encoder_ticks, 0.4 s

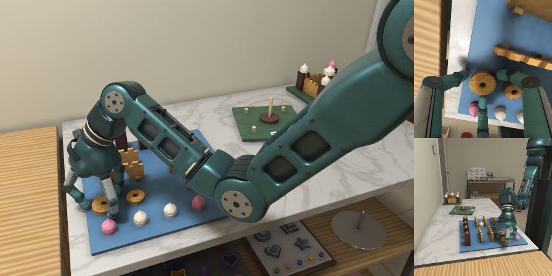R joints -26 27 94 21 -87 152, 503 246 24, 0 0 -100, -51 -86 0, 61, tips 0 -38 152, 34 19 152, -33 19 152. Torso joints 550. Base. Camera -66 398 514, 69 -51 -52, -60 -80 0
1758,2360,3120,2289,1056,3774,61,0,-38,152,34,19,152,-33,19,152,550,0,0,2048

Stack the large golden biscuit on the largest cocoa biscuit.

1758,2360,3119,2290,1056,3774,46,0,-30,152,27,16,152,-27,16,152,550,0,0,2048
